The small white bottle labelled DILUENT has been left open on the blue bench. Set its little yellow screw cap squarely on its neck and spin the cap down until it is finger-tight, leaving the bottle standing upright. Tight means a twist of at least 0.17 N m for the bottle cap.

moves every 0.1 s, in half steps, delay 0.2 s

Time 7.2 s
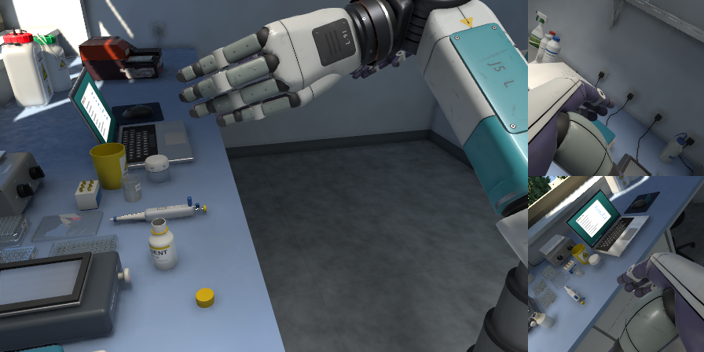C529 R560547466442547433435523573093t515490622i521603619m504605623r487605619l472601598e647571527 L491524351417539540544503590093t515510622i521397619m504395623r487394619l472399598e569555295

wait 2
L500500500i501500500r500508502l500502501
Li502500500m501500500r500536501l501519507
Li502500500m502500500r501558485l504543503
R503498499 Lr503560464l509560482
Lr504538462l509548467
Lr503516472l507526470
hold
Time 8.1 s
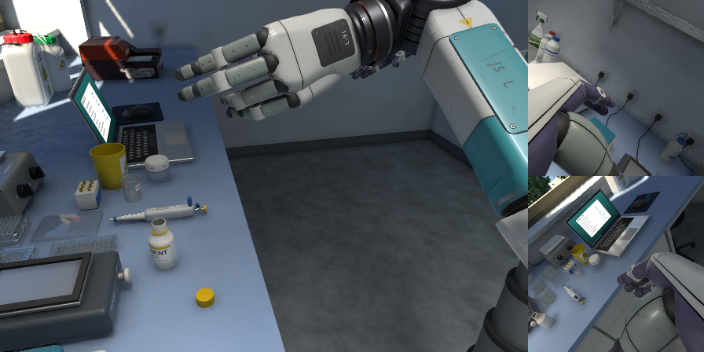C529 R560547466442547433435524573093t515490622i521603619m504605623r487605619l472601598e647571527 L491524351417539540544503590093t515510622i523397619m506395623r488452607l475442602e569555295

Lr500502494l502502495
R488508492501498503500t500504500i500497501m500496500r500496500l500498501 L497506508498500496500t500496500i500503501m500504500r500501497l501500498
R469520482502494504500t500507500i500494502m500493500r500493500l500495503 L490518520495498492500t500493500i500506502m500507500
R448532474503490507500t500510500i500491503m500490500r500490500l500493504 L480532530493498488500t500490500i500509503m500510500
R432542465503486509500t500510500i500490503m500489500r500490500l500494503 L477544540491498485500t500489500i500508502m500511500
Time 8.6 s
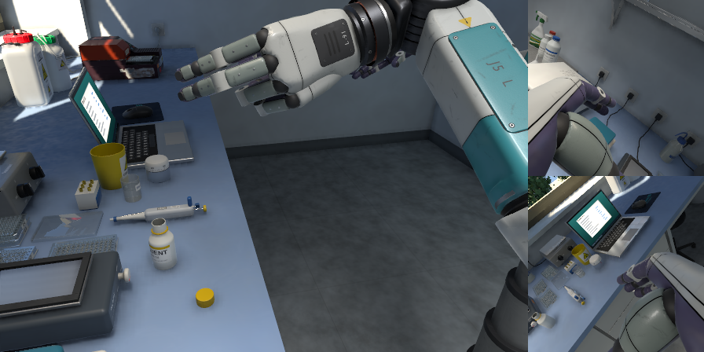C529 R560548465442547433435523572093t515491622i521603619m504604623r487604620l472601599e647571527 L491524352418540540544503590093t515509622i523397619m506396623r491469579l481468572e568554295

R427546462503486509500t500511500i500489502m500489500r500489500l501493503 L473548545489498483500t500489500i500509502m500511500
R425548461503488509500t500511500i500489501m500489500r500489500l501492503 L473548545489498483500t500489500i500509501m500511500
R425548461503488509500t500506500i500497500m500499500r500495500l500495502 L473548545491496485500t500490500i500509501m500511500
R425548461503486509500t501517499i500493501m500496500r500496500l500495502 L475548546492498483500t500493500m500505500
R425548461503486509500t500497500i500498500r500499500l500499500 L474548547490498482500t500495500i500505500m500504500
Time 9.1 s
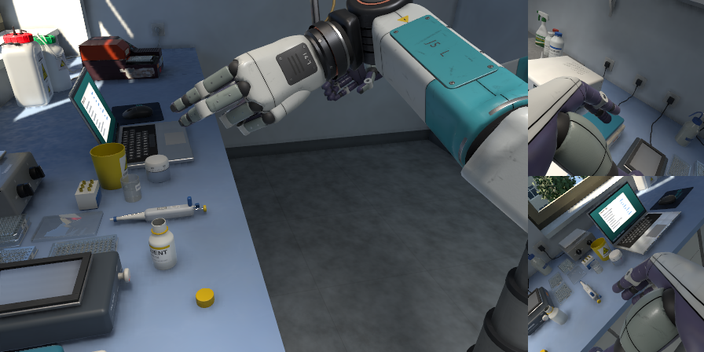C529 R542559455447545428425515564066t515507622i521587623m504588623r488588620l472590604e637581519 L484537363423555534543505590067t515493622i523411623m506412623r491469578l481468571e562537298

R423548460503488509500t500497500r500498500l500498501 L474548547489498483500t500501500i500504500
R423548460503488509500t500496500i500502500m500499500 L474548547491498485500t500501500e461448560
R425548461503488509500t501516498i500494500m500495499 L473548545492498483500t500499500
R425548461503488509500t500501500i499500500m500499500 L473548545490498482500t500497499i500502500m500503499r500500499l501500499
R423548460503486509500t500503500i499500500m500498500 L473546545489498483500t500490499i500506500m500506499r500501496l501501497
